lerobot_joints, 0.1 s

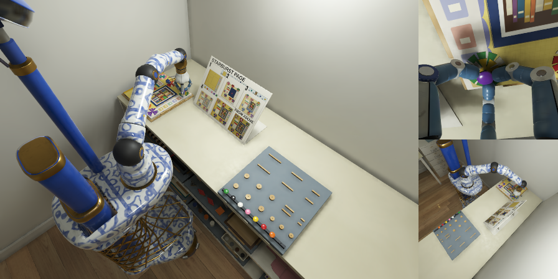R joints -41 64 -20 50 20 69 -25, 590 339 28, 0 0 -100, 65 76 0, 17, tips 0 -22 132, 12 8 133, -12 7 133. Torso joints 489. Base. Camera -68 -586 983, 42 45 -79, 73 -69 0
{"j1.pos": -40.8, "j2.pos": 64.2, "j3.pos": -20.5, "j4.pos": 49.7, "j5.pos": 20.0, "j6.pos": 68.7, "j7.pos": -25.1, "grip.pos": 12, "thumb_x.pos": 0.0, "thumb_y.pos": -21.6, "thumb_z.pos": 132.3, "index_x.pos": 11.6, "index_y.pos": 7.7, "index_z.pos": 132.9, "middle_x.pos": -11.6, "middle_y.pos": 7.4, "middle_z.pos": 133.1, "t1.pos": 488.7, "forward.pos": 0.0, "left.pos": 0.0, "turn_left.pos": 0.0}

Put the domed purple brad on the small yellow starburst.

{"j1.pos": -40.8, "j2.pos": 64.3, "j3.pos": -20.4, "j4.pos": 49.7, "j5.pos": 20.0, "j6.pos": 68.5, "j7.pos": -25.1, "grip.pos": 2, "thumb_x.pos": 0.0, "thumb_y.pos": -19.5, "thumb_z.pos": 131.7, "index_x.pos": 9.5, "index_y.pos": 6.6, "index_z.pos": 131.7, "middle_x.pos": -7.9, "middle_y.pos": 4.5, "middle_z.pos": 130.6, "t1.pos": 488.7, "forward.pos": 0.0, "left.pos": 0.1, "turn_left.pos": 0.0}
